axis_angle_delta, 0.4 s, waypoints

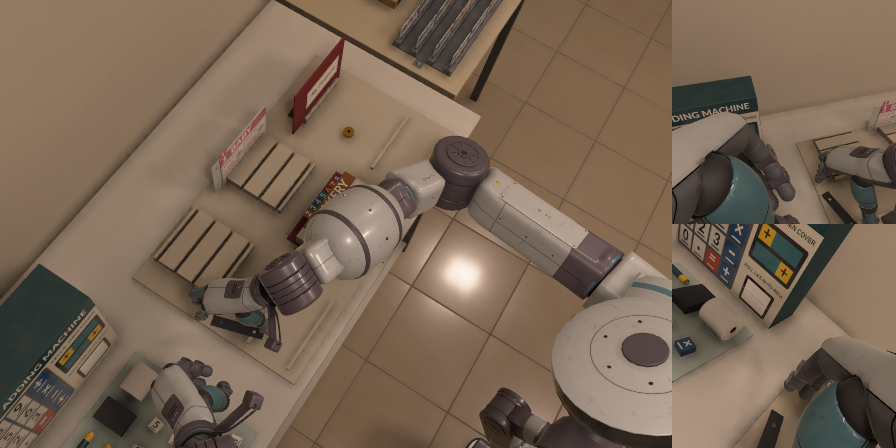R 721 252 78, -8 -1 -100, 91 41 -7, 119, tips 21 -13 152, 30 127 155, 5 129 154. L 633 386 269, -2 -46 -89, -99 -14 9, 16, tips 21 -40 153, 29 -76 154, 6 -76 154. Base. Camera 413 494 1386, 20 -37 -91, -76 -64 9

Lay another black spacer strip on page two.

right position: 0.0 0.0 -0.1; rotation: 0.90 -0.40 -0.17 0.2; gripper: 11.7; thumb: 0.0 0.3 0.0; index: 0.0 0.0 0.0; middle: 0.0 -0.2 0.0
left position: 0.0 0.0 0.0; gripper: 1.6; thumb: 0.0 0.0 0.0; index: 0.0 0.0 0.0; middle: 0.0 0.0 0.0
base: 0.1 0.0 0.1
